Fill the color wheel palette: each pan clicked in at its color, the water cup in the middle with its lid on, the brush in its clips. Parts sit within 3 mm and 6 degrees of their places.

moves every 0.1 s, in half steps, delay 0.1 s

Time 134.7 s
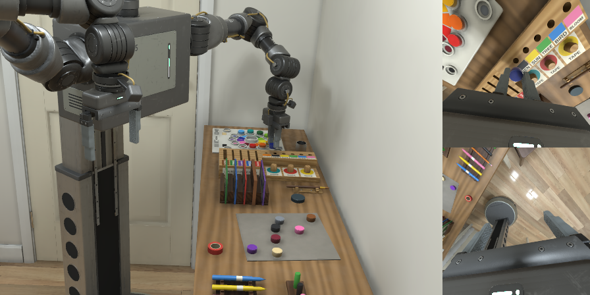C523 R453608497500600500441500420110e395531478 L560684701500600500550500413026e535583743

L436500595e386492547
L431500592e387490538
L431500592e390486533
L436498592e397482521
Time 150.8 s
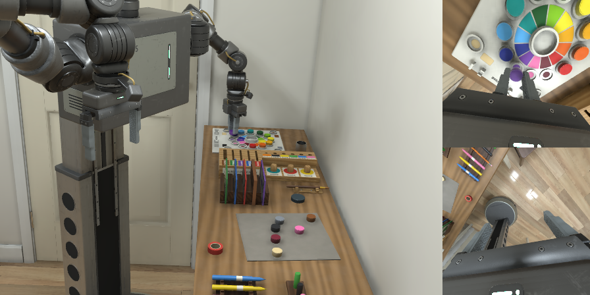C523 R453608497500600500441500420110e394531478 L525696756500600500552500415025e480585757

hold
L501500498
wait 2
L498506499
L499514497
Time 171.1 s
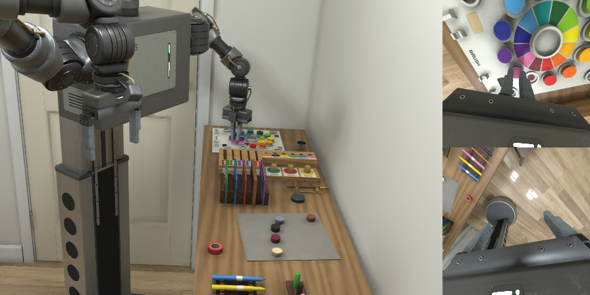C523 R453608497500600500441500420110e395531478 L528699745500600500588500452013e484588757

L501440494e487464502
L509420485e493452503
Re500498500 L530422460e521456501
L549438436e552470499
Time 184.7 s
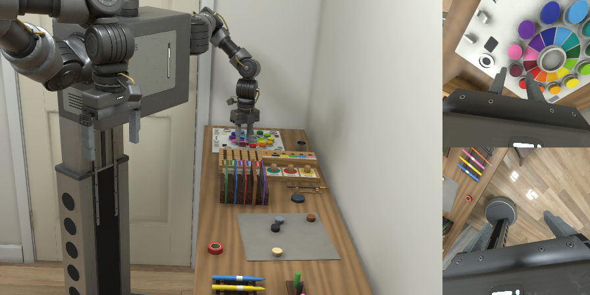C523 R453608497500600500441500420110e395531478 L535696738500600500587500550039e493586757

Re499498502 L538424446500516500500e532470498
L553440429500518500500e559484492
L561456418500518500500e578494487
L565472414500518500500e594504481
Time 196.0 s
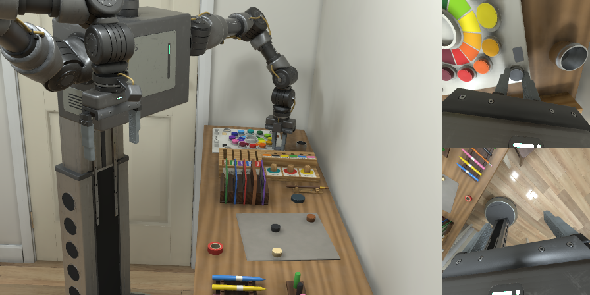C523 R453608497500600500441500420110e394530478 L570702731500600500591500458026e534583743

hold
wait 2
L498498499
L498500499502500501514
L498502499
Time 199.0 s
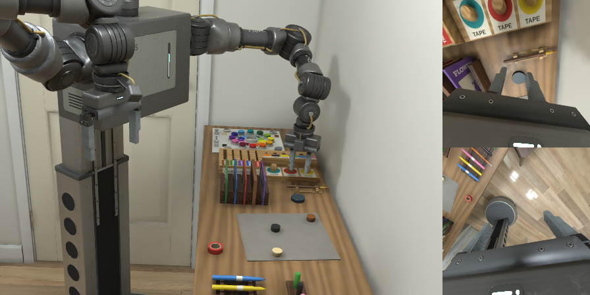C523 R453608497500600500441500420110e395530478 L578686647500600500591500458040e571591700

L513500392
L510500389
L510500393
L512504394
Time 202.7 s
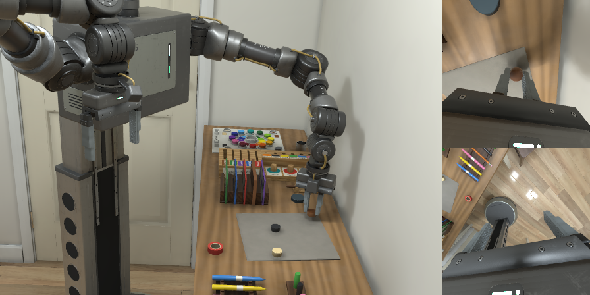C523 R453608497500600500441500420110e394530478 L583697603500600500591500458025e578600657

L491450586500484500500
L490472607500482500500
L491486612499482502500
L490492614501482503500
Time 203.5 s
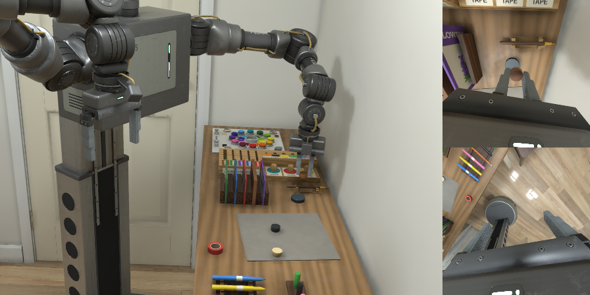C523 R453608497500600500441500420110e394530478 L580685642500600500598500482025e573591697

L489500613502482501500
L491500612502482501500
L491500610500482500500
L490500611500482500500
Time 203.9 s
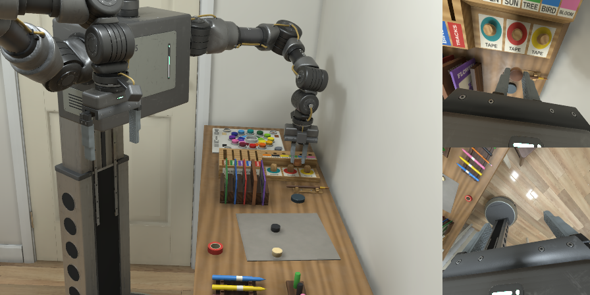C523 R453608497500600500441500420110e394531478 L578684666500600500600500495025e562588717

L490500611500482500500
L491500612500482500500
L491500612501482498500
L491500612501482498500
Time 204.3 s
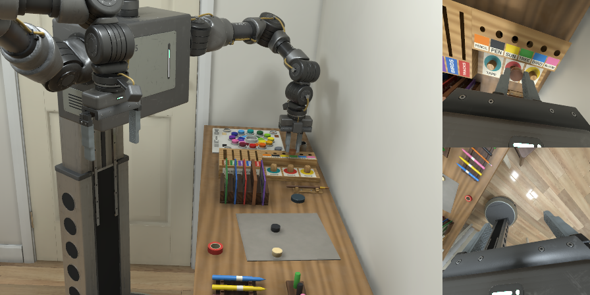C523 R453608497500600500441500420110e394531478 L576685689500600500600500508025e548585733

L489498609500482500500
L491498610500482500500
L490500611500482500500
L490500611500482500500e453488527
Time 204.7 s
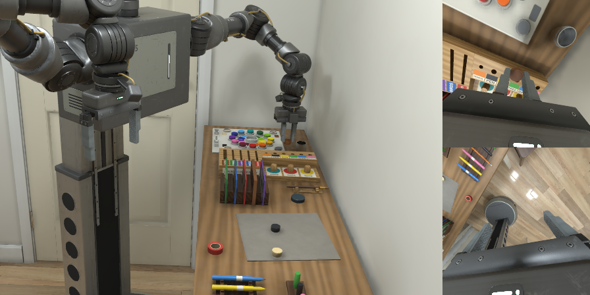C523 R453608497500600500441500420110e394531478 L575684713500600500598500521025e534581743

L490500611500482500500e455492524
L491500612501482498500e461494518
L490500611503482499500
L490498611502480501500
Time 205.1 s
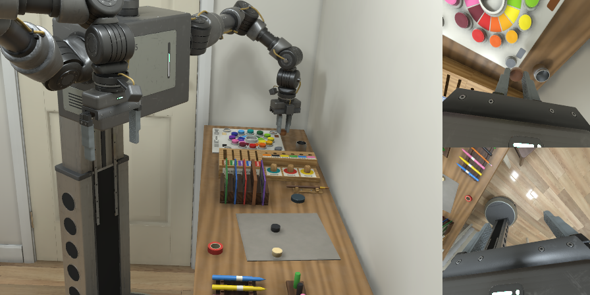C523 R453608497500600500441500420110e394531478 L573685736500600499594500533025e525578748

L491498610500482500500
L490500614500482500500
L491502612501482498500
L490512607503482499500
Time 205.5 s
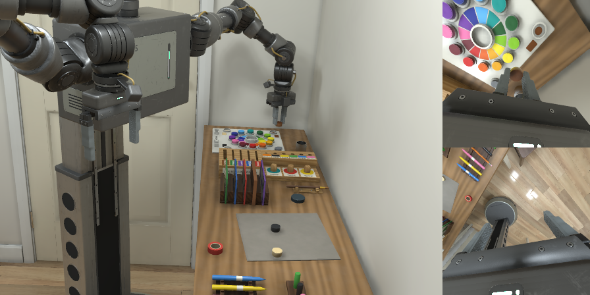C523 R453608497500600500441500420110e394531478 L571684763500600499588500547025e523578749

L491524598502482501500
L497540566500488500500
L501550533501492498500
L501544510
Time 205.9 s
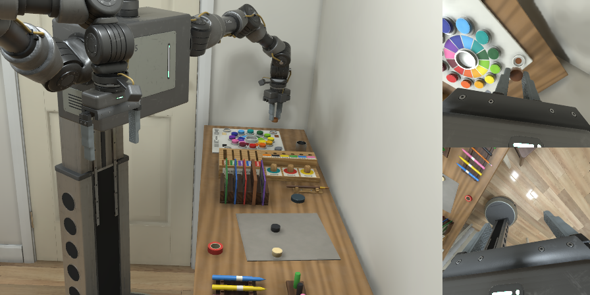C523 R453608497500600500441500420110e394531478 L570689780500600499583501556025e529582746

L499528502
L498514499e516502493
L498506499e513496494
L498504499
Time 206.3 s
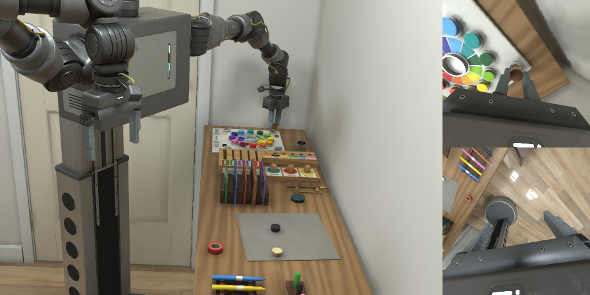C523 R453608497500600500441500420110e394531478 L570696781500600500582500558025e533585744

hold
hold
hold
hold
L500506500
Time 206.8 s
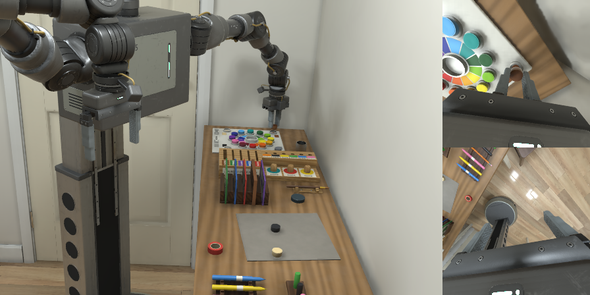C523 R453608497500600500441500420110e394530478 L570697781500600500582500558025e534585743

L501514498
L501518498
L499520497
L500520500
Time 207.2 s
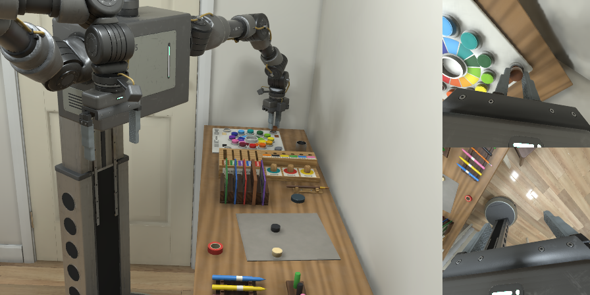C523 R453608497500600500441500420110e394530478 L570700781500600500582500558025e539586740

L499520502
L501524498
L501530498
L501532498
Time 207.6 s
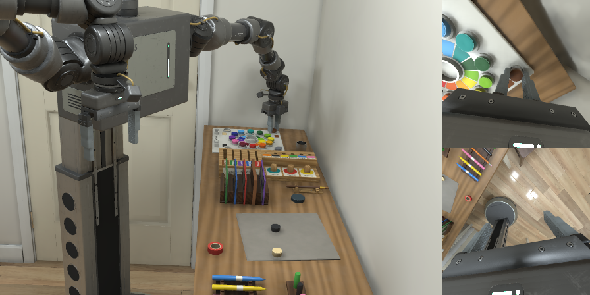C523 R453608496500600500441500420110e394530478 L570702781500600500582500558025e542590738

hold
L501518498
L502502497
L502500497
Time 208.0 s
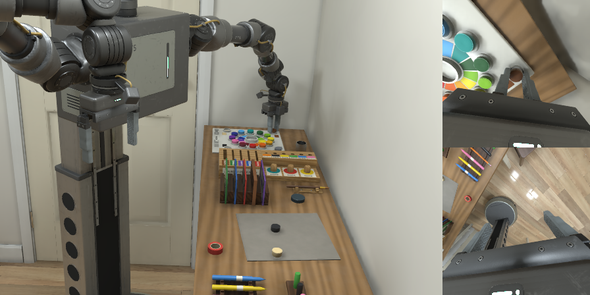C523 R452608496500600500441500420110e394531478 L570703781501600500582500558026e542592737

L501498498500502500500
L499498497
hold
hold
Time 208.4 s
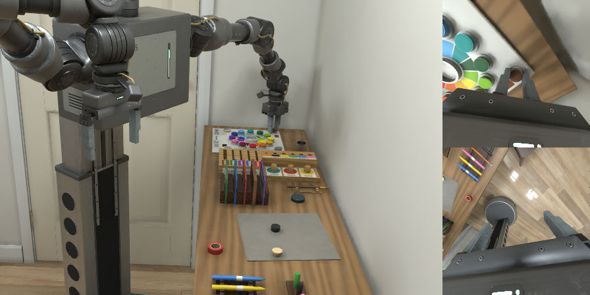C523 R453608497500600500441500420110e394531478 L570703781500600500582500557025e541589739

hold
L498496499
hold
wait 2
L499498497
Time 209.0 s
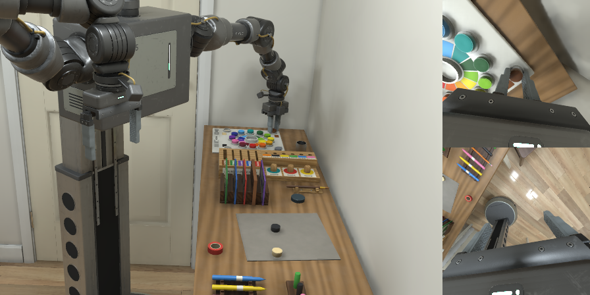C523 R453608497500600500441500420110e394530478 L570703781500600500582500557025e541588739

L499500497500500500515
hold
hold
hold
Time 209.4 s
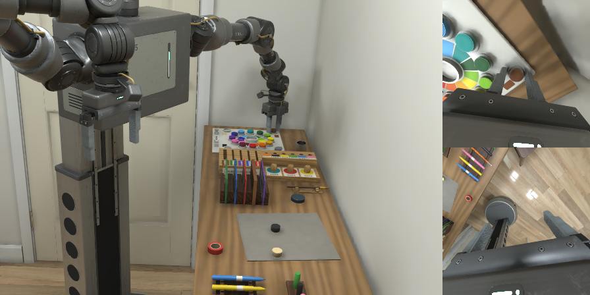C523 R453608497500600500441500420110e394530478 L570703781500600500582500557040e541589738

L501498503
L501486503
L500468500
Re500500500 L499440490500502500500e461444528
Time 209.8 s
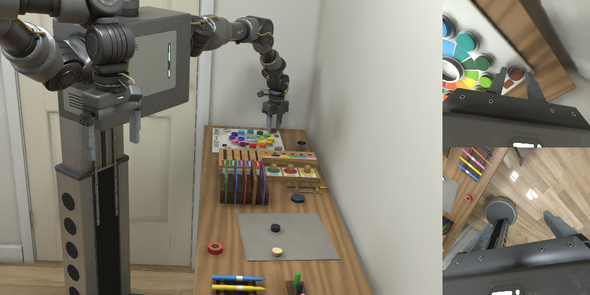C523 R453608497500600500441500420110e394530478 L570701781500600500582500557040e540588739

Re500500500 L496420476500504500500e454428528
L495418447500508500500
L497434414497512501500
L495452394499514502500
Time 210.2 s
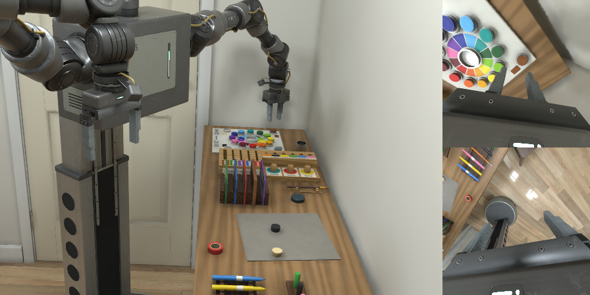C523 R453608497500600500441500420110e395530478 L569686773500600500584499554040e531574745

L494464388500512500500
L495474386500512500500
L494478385497512501500
L494484385497512501500
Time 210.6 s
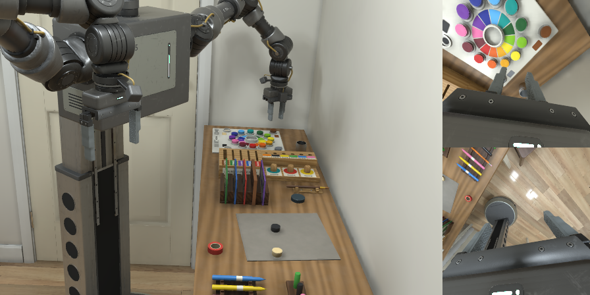C523 R453608497500600500441500420110e395530478 L567678750500600501589499545040e524563747

L492488384499510502500
L492494384499510502500
L493498383500512500500
L496502382498512499500e532534490
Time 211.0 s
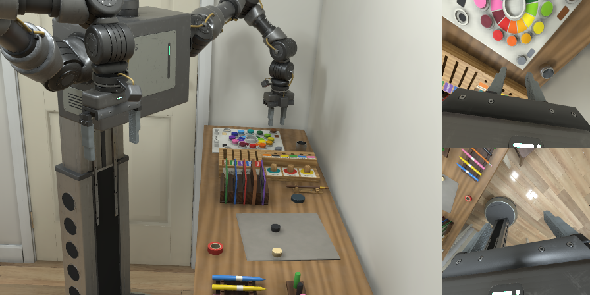C523 R453608497500600500441500420110e394530478 L565676723500600501593500537040e527564746

L498502386497512501500e539542487
L504500384499512502500
L510500386500512500500
L515500385500512500500
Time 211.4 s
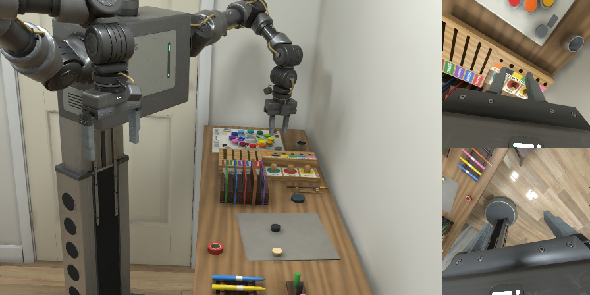C523 R453608497500600500441500420110e395530478 L565676702500600500596500529040e534571743

L519500387499512502500
L520502385499512502500
L517502386500512500500
L508500385500512500500e574556419
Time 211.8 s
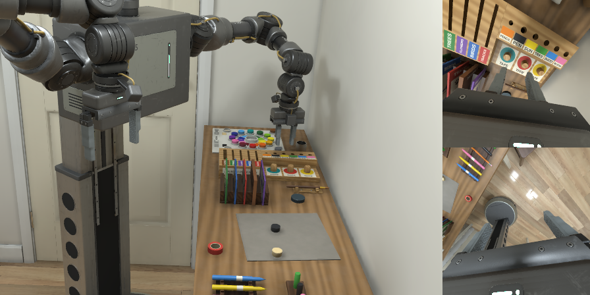C523 R453608497500600500441500420110e395530478 L568676678500600500598500521040e548584733

L500500382500512500500e575536410
L492500384500512500500e572520403
L486500386500512500500e568508394
L482500385500512500500e565496385
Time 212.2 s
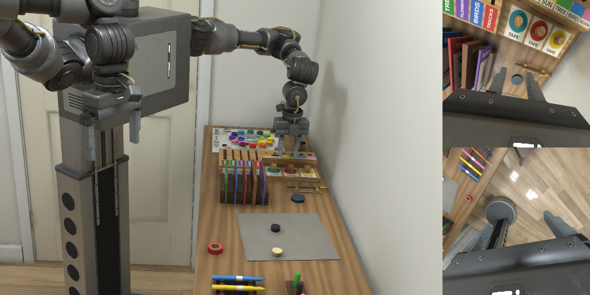C523 R453608497500600500441500420110e394530478 L568676654500600500599500512040e563593714

L481498387500512500500e558484380
L479500386500512500500e551472372
L478500387500512500500e542462368
L475498388500512500500e531456366
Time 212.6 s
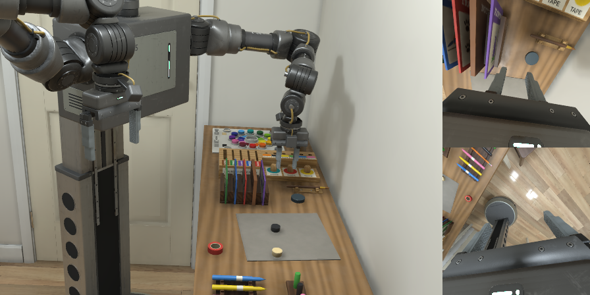C523 R453608497500600500441500420110e394530478 L564676630500600500600500504040e575590688

L475498388500512500500e520458366
L475500388500512500500e507476370
L475500388499512502500e498492379
L476504386499512502500e490502383
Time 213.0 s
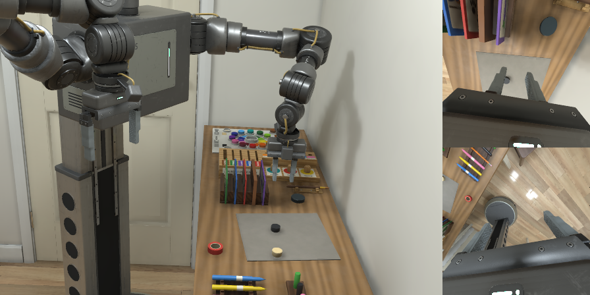C523 R453608497500600500441500420110e395530478 L558676606500600501600500495040e580583660

L481506387500512500500
L484506386498512499500
L486510386498512499500
L490514388498512499500
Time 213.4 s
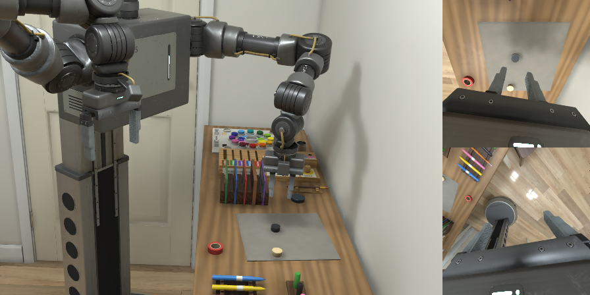C523 R453608497500600500441500420110e394531479 L554677582500600501599500486040e576584636

L492518387500512500500
L494532395500512500500e450518403
L493548409498510499500e448528416
L496560441498508499500e460538447
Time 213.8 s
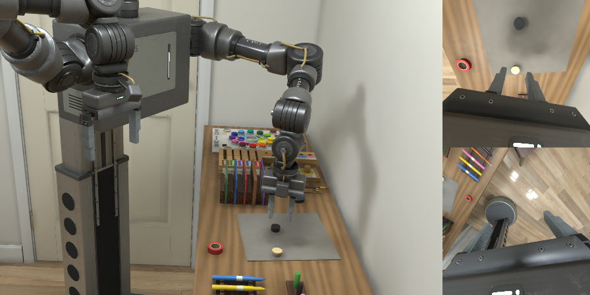C523 R453608497500600500441500420110e394531478 L552683559500600501597500478040e566587614

L499566476498506499500e475552475
L502552497
L502534504
L502518504
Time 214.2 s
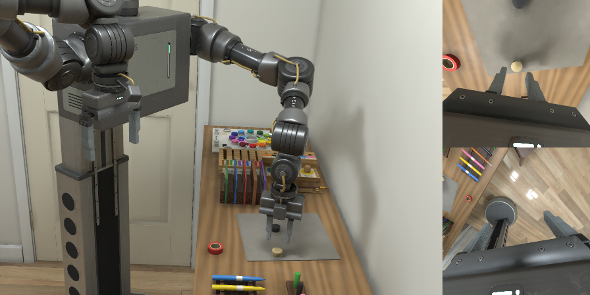C523 R453608497500600500441500420110e394530478 L552694554500600500597500474040e560596607

L499510502
hold
hold
hold
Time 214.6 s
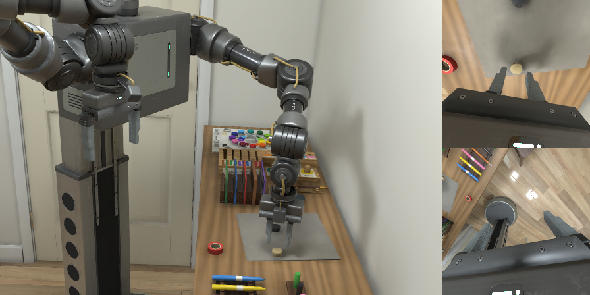C523 R453608497500600500441500420110e395530478 L551696554500600500597500474040e560598607

L502500501
L500502500
L500512500
L500524500
L500530500
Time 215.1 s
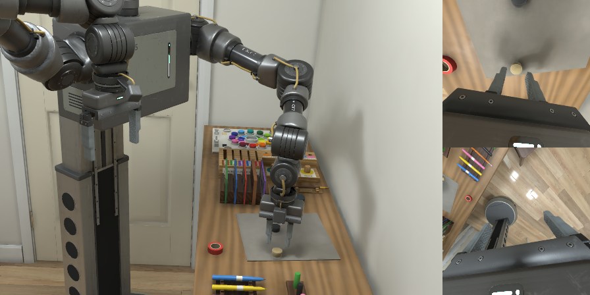C523 R453608497500600500441500420110e395530478 L552697554500600500597500474040e559598607

L500530500
L500520500
L500512500
hold
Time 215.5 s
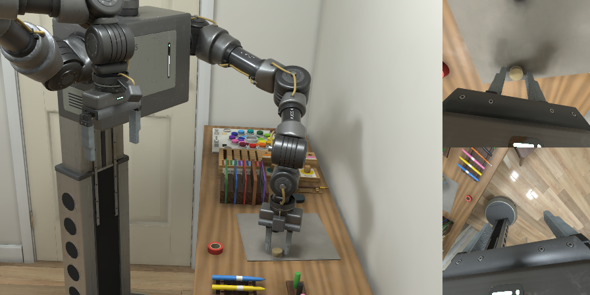C523 R453608497500600500441500420110e395530478 L552703554500600500597500474040e558602606

hold
L500500500500500500460
hold
hold
